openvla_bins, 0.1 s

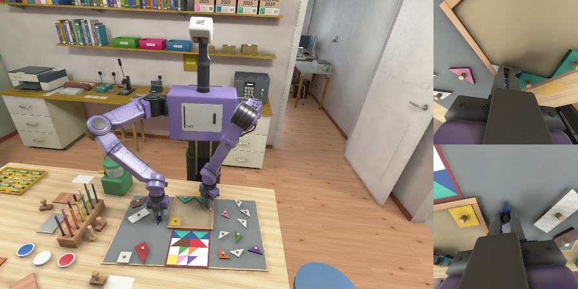R -277 349 1112, -4 86 50, -100 -4 -1, 20. L -41 310 1184, -4 86 51, -75 -36 55, 10. Base. Camera 907, 4 -86 -51

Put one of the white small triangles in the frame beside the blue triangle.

128 128 128 128 128 128 22 128 128 128 128 128 128 69 128 128 128
